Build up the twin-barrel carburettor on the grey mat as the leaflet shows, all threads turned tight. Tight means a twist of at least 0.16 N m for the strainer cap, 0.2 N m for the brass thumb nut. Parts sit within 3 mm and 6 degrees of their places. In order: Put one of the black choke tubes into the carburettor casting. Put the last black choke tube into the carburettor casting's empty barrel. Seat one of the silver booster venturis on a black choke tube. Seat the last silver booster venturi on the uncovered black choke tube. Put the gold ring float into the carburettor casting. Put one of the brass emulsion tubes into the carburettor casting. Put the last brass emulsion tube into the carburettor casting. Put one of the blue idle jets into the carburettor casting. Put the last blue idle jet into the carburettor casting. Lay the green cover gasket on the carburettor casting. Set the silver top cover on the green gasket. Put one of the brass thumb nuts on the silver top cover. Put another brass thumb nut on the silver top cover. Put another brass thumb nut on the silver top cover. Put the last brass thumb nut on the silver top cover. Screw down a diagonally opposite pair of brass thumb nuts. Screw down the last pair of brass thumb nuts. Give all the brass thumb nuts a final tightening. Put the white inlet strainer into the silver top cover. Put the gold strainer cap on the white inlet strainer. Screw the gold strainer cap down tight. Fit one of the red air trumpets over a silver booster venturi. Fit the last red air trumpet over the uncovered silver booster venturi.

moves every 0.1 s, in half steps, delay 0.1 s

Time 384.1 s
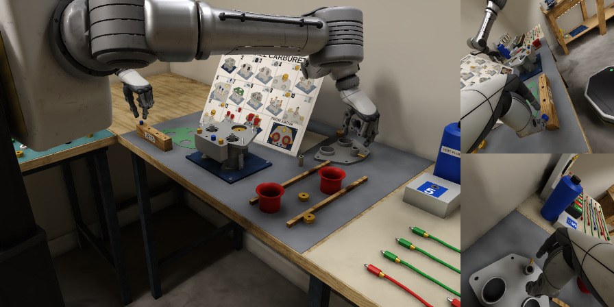C527 R589615504491598518565519426035t513516634i516586636m506547580r489543571e547533433 L421613551505600497417506556011t515468634i516430636m507453580r489456571e336506565

L500498497
L501498496
L502498494
hold
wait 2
L498510499
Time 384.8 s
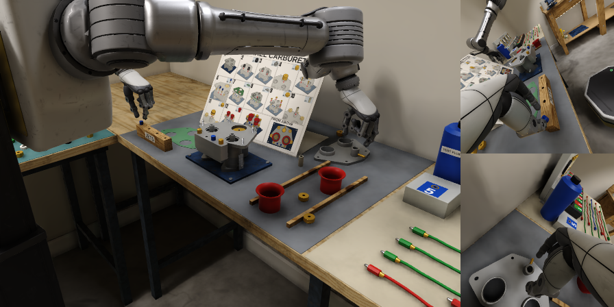C527 R589615504491598518565519426035t513516634i516586636m506547580r489543571e547533433 L421613550505600497417506556011t515468634i516430636m507453580r489456571e337506566

L498522499
L498524499
L498520499
hold
hold
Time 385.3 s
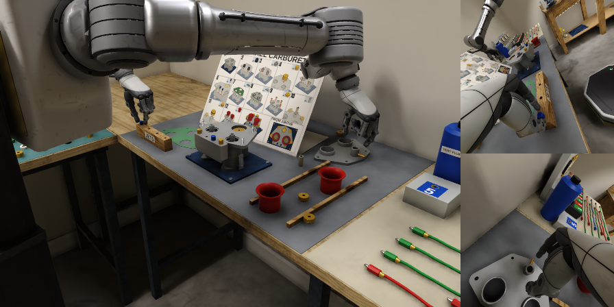C527 R589615504491598518565519426035t513516634i516586636m506547580r489543571e547533433 L421618551505600496417506556011t515468634i516430636m507453580r489456571e337510566

L500498497
hold
L500498497500502500500t500498500i500502500
Lt501495500i501505500
Li501506500
Lt501496500i501506500
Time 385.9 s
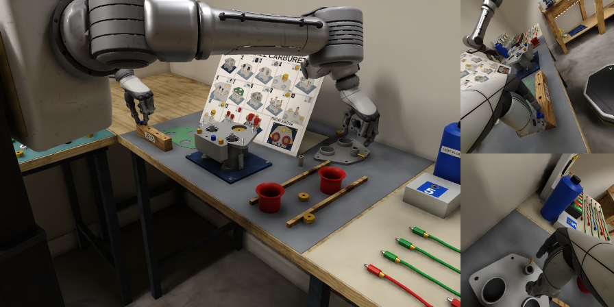C527 R589615504491598518565519426035t513516634i516586636m506547580r489543571e547533433 L421618550505600496418506557008t516467634i517432636m507453580r489456571e337510567

Lt500496500i500506500
Lt500496500i500506500
L498500499t500497499i500504498
Lt501491497i502509496m500500497r500500498
Lt501486495i502513494r500500497
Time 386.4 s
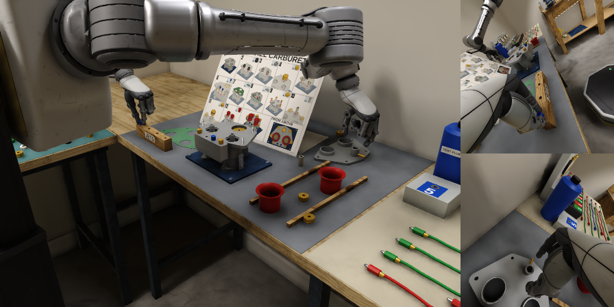C527 R589615504491598518565519426035t513516634i516586636m506547580r489543571e547533433 L421618550505600496418506557002t516463635i517438637m507453580r489456571e337510567

Lt501486495i502513495m500500496r500500497
L500494497t501485495i502513495m500500497r500500497
L500474497t501485495m500500497r500500497
L501454496t501485495m500500497r500500497
L506450492500498500500t501486495m500500497r500499497
